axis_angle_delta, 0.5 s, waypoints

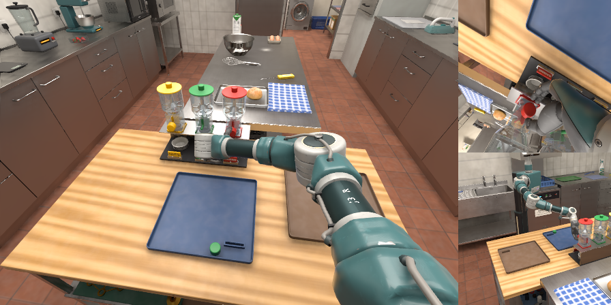R 744 -303 162, 76 -65 1, 1 0 -100, 40, tips 14 20 124, 23 75 125, 7 74 125, -10 42 57, -22 40 52. Base. Head -23 42. Camera 132 -37 676, 68 -29 -67, -39 -92 0

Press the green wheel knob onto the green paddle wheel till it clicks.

position: -13.4 7.7 0.9; rotation: 0.87 0.30 -0.38 30.4; gripper: 4.2; thumb: 0.1 -0.1 0.0; index: 0.1 0.0 0.0; middle: 0.0 0.0 0.0; ring: 0.0 -0.1 0.6; little: 0.0 -0.1 0.5
base: 0.0 0.0 0.0
head: -0.1 0.0
